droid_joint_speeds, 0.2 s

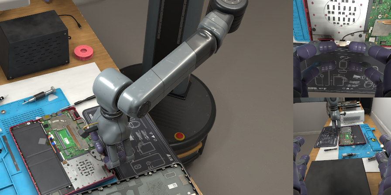R joints -19 29 44 113 -75 83 -146, 501 -374 260, 61 73 -29, 74 -66 -9, 151, tips 22 -87 176, 22 87 176, -22 87 176, -22 -87 176. L joints 80 7 -86 30 -98 83 -108, 787 48 34, -1 0 -100, -66 -75 0, 21, tips 22 20 156, 22 -20 156, -22 -22 156, -22 22 156. Torso joints 558. Camera 1526 309 1039, -70 -17 -70, -31 95 9

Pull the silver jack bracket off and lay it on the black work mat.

[0.00, 0.00, 0.00, 0.00, 0.00, 0.00, 0.00, 0.00, 0.000, 0.000, 0.000, 0.000, 0.000, 0.000, 0.000, 0.000, 0.000, 0.000, 0.000, 0.000, -0.01, -0.01, 0.00, -0.02, 0.00, -0.01, -0.01, 0.86, 0.000, 0.000, 0.000, 0.000, 0.000, 0.000, 0.000, 0.000, 0.000, 0.000, 0.000, 0.000, 0.000]
